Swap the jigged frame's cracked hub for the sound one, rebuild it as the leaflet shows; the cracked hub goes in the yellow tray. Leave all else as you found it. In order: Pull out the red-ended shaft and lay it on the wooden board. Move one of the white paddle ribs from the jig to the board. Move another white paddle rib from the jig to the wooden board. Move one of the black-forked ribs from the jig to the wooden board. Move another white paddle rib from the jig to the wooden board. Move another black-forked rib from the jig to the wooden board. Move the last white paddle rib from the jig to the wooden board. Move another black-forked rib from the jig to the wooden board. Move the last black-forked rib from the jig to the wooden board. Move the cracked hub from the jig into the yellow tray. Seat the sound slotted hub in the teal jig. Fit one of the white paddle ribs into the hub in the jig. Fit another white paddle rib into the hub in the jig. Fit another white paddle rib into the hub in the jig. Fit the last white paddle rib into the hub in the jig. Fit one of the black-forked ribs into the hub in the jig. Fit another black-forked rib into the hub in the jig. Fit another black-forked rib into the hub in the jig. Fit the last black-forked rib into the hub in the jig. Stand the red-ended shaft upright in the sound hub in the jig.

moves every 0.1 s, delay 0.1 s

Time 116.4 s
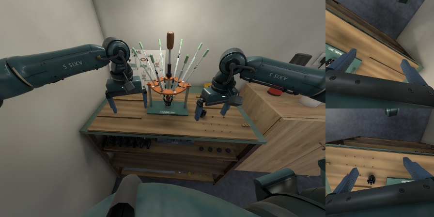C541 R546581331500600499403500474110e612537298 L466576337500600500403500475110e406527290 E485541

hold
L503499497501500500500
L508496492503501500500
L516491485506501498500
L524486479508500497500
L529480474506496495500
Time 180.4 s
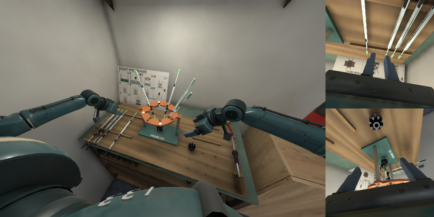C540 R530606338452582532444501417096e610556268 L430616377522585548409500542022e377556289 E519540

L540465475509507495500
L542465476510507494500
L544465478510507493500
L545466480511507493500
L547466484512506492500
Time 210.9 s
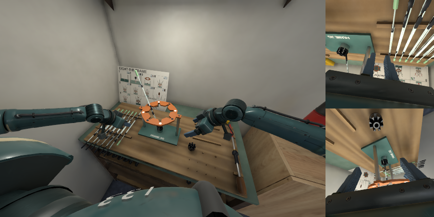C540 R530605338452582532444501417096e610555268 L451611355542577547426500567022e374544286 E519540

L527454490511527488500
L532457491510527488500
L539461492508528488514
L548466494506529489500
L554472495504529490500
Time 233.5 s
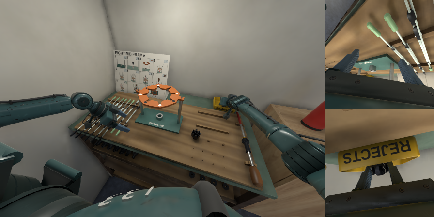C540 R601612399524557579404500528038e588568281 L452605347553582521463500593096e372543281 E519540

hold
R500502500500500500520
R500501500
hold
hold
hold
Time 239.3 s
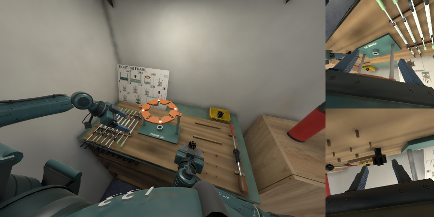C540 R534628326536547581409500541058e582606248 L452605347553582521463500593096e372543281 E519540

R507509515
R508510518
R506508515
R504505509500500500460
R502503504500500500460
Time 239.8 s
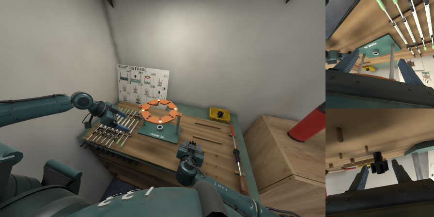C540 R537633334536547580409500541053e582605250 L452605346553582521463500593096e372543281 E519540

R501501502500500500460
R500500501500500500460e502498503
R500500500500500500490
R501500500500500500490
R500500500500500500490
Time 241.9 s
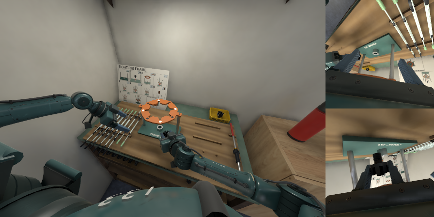C540 R499622346470548583406500466039e582593267 L452605346553582521463500593096e372543281 E519540

R490501520
R494500514
R498500507
hold
hold
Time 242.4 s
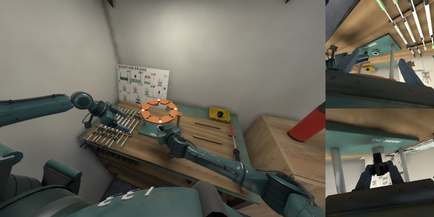C540 R496623353469547583406500465039e578591271 L452605347553582521463500593096e372543281 E519540

R499500503
R497500508
R495500514
R494500518
R493499520
R492500519500501501500
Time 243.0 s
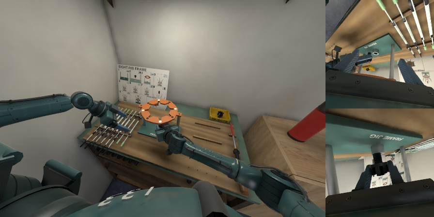C540 R493623359469547583406500465039e573590274 L452605347553582521463500593096e372543281 E519540

R494500514
R497500509
R499502505
R500505502
R499506500
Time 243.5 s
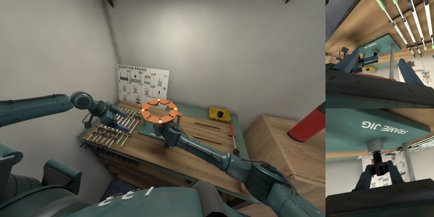C540 R491624365470547583406500466039e569589276 L452605346553582521463500593096e372543281 E519540

R500505499
R500505500
hold
hold
hold
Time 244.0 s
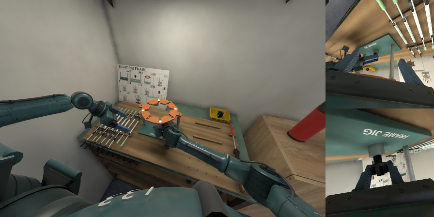C540 R491625365470547583406499466039e568590276 L452605347553582521463500593096e372543281 E519540

R500505500 L497496499
R500509500e498501500 L494491498
R500510500 L488486499500498501500
R500507501500500500517 L484485503499495503500
R500506501 L483499517496490508500
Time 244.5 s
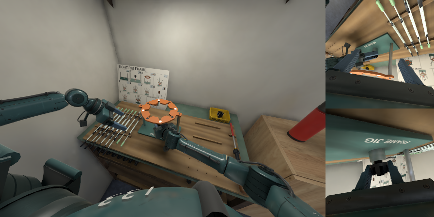C540 R491629365470547583406499466046e568591275 L446600348549584523458500591096e371544277 E519540

L484516531493484512460
R500502500 L484527538491479512460
L481530539491475511460
L476530537492473510460
R500499499 L472529534492471508460
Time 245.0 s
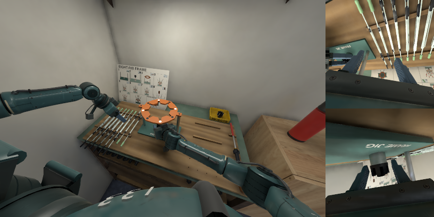C540 R491630365470547583406499466056e567591275 L435614367520595523424500565061e379541295 E519540

R502499495 L471527531492472506460
R504498490 L474526529493474504465e519500527
R507497482 L481526523494480503500e519501524
R510496475 L488524516496487502500
R511495471 L494519509498493501500
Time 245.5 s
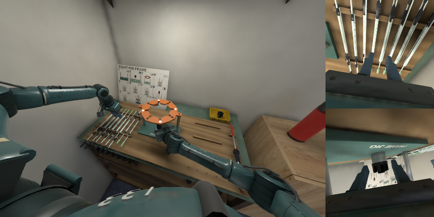C540 R494628357470547583406499466056e574593271 L425627379507598518406500534022e389542308 E519540

R511492470499499499500 L498513504
R510488463496497498500e527495491 L500507502
R508483458492494497500e529486497
R501478457486489493500e525472511
R496475461480485490540
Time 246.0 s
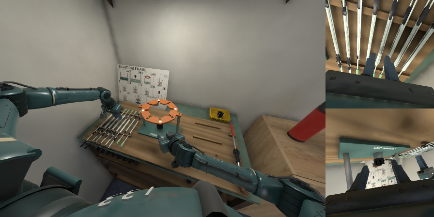C540 R498619335464562570411500454056e587588269 L425631380506598517405500532022e390544310 E519540

R503473469479481488500
R516472479482479488500
R531475494488480491500
R541480508493482494500
R545484517496485497500
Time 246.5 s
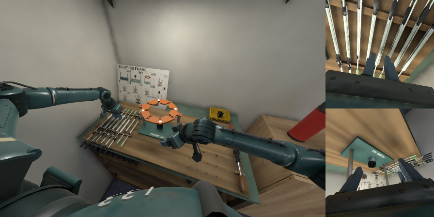C540 R509608329458581541430500428096e601564274 L425631380506598517405500532022e390544310 E519540

R545486519498488499500
R540489518500490500500
R532492515500492500500
R522495510500494500500
R514497506
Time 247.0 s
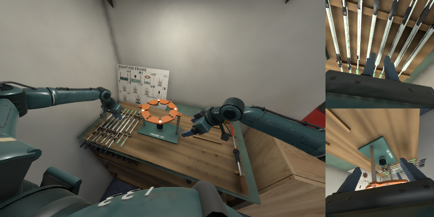C540 R528602337452582532444499417096e609558268 L425631380506598517405500532022e390543310 E519540

R507499503500499500500
hold
hold
hold
hold
L500505501
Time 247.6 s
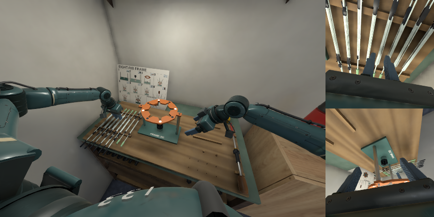C540 R530602338452582532445499417096e610558267 L425631380506598517405500532022e390543310 E519540

L500510502
L501515503
L500518504501501501500
L500515503
L500509502500500500478
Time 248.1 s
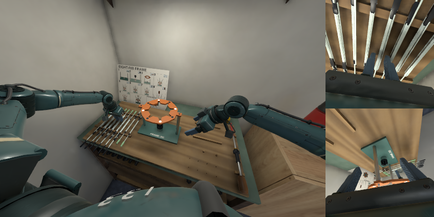C540 R530602338452582532445499417096e610558267 L425639382506598518405499532022e393547312 E519540

L500504501
hold
hold
hold
L500500500
hold
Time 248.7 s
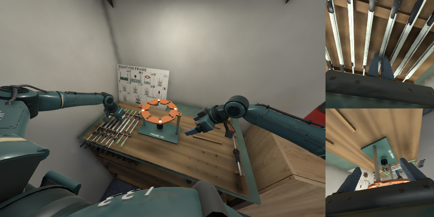C540 R530602338452582532445499417096e610558267 L425639382506598518405500532008e394547313 E519540

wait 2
L500496500
L500490500
L501481500
L502474500
L507471501502502499500e493488494
L513471501504504499500e494488496
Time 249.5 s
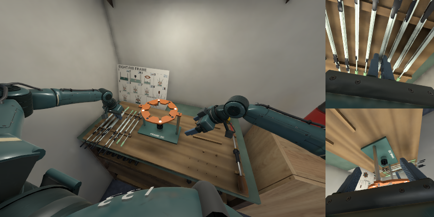C540 R530602338452582532445499417096e610558267 L426630382506598518405500532008e391543310 E519540

L517472502505505498500
L519473502505505498500
L520475502506505498500
L519477501506505498500
L515483501504504498500
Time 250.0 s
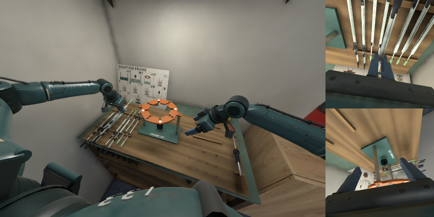C540 R530602338452582532445499417096e610558267 L435615383511595528409499541008e388539308 E519540

L509490501502503498500
L504495500
hold
L500500500
hold
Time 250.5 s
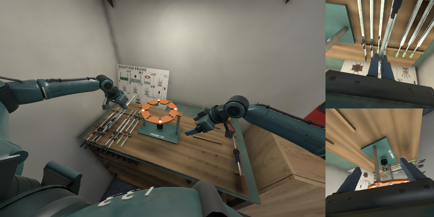C540 R530602338452582532445499417096e610558267 L439611383514594530410500544008e388539308 E519540

L501500500
L504496500501501499500
L509490501503502499500
L516480501506504498500
L525471500508507496500
L533462498510510494500
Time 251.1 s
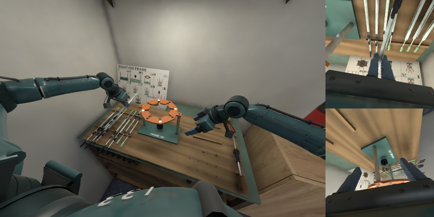C540 R530602338452582532445499417096e610558267 L448601383522590537414499551008e387538307 E519540

L538456495512512492500e496493495
L540453493512513491500e497490495
L540452492512514490500
L540452490512515489500
L539451489511515489500
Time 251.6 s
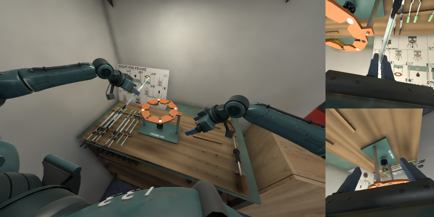C540 R530601338452582532445499417096e610558267 L467577380545576547428500570008e385534304 E519540

L539451487511516488500
L540451487510516487500
L540451486509517486500
L540451486509518486500
L541453487508519485500e511497512
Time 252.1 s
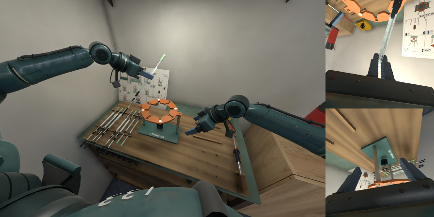C540 R530602338452582532445499417096e610558267 L491548372578550538456500590008e388532306 E519540

L543455488507521484500e515498516
L548467489506522482500
L551484490505521481500
L543507494503516485500
L530526498502510490500
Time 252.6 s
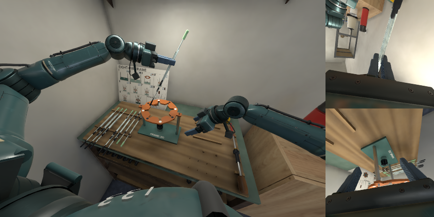C540 R530602338452582532445499417096e610558267 L514539367597523511489500599008e400540318 E519540

L515534500501505494500
L504534502
L500527501
L500519500
L500509500
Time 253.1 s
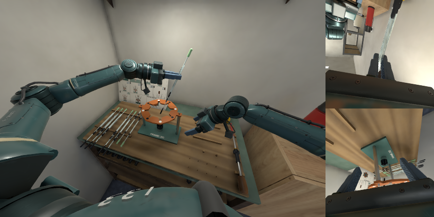C540 R530602338452582532445499417096e610558267 L518554367598518507493500600008e403551319 E519540

hold
L500500500
hold
L500501500
L501505499
L502509497
L504517495
